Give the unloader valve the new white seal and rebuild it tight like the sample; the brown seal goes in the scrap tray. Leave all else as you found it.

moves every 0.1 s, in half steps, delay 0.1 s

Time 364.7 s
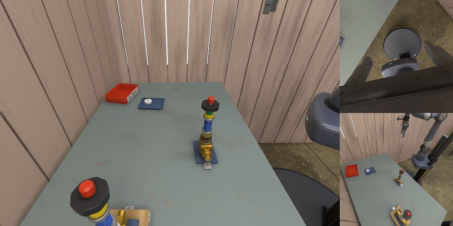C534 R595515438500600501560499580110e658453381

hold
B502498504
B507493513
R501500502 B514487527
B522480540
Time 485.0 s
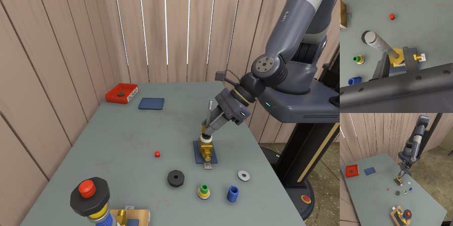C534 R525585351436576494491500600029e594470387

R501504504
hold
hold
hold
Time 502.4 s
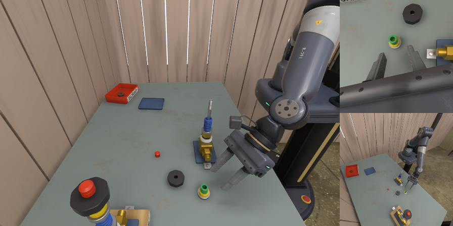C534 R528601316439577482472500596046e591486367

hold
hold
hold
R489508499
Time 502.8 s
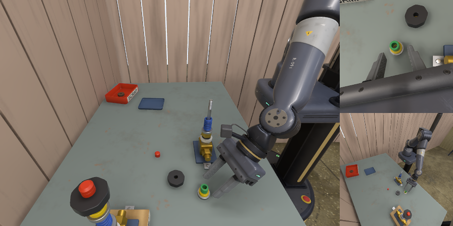C534 R524604315438577482473500596046e589490365

R478518496500502500500
R474522495500504500500
R476520495
R485512498
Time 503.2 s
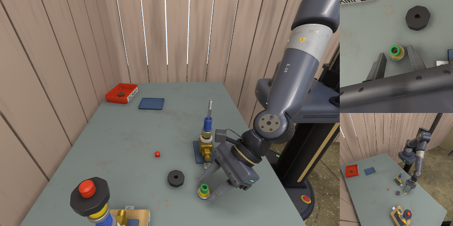C534 R520607314438577483474500597046e586494364

hold
hold
R502496501500500500460
R502498501500500500460
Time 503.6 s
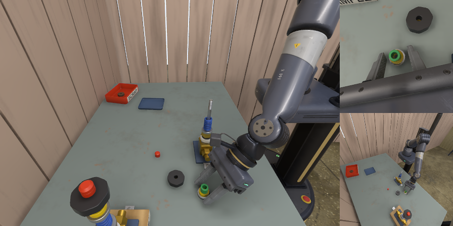C534 R518609314438577483474500597046e585496363

R500498500500500500460
R501498502500500500464
R501498502
hold
R501496502
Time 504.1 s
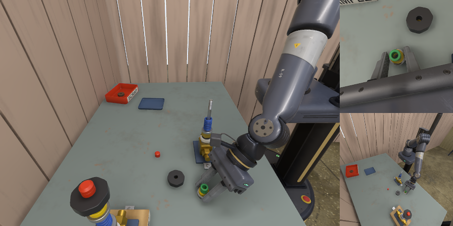C534 R518609313438577484474500597032e585496363

R502480501
R503462503
R503442512500502500500
R504428520
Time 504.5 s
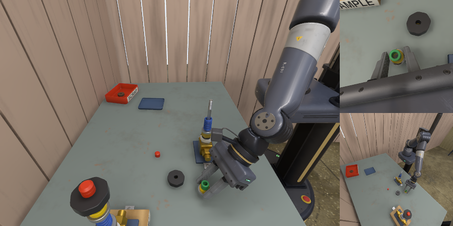C534 R518604314438577484474500597032e586493364

R506424527500502500500
R507424531500504500500
R506426536500504500500
R507426538500504500500
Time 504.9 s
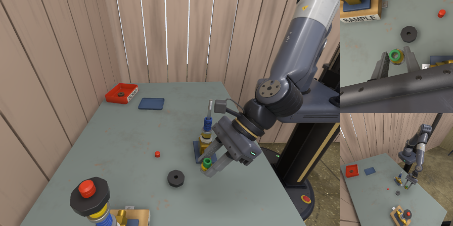C534 R519588320438577485477500597032e590482372

R508428541500506500500
R508428541500506500500
R509430545500506500500
R509432547500506500500
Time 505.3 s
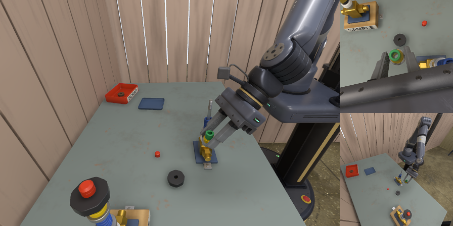C534 R521572328437577487480500598032e597471382

R511436553501506502500
R512440555500508500500
R511446561500510500500
R512454565500510500500
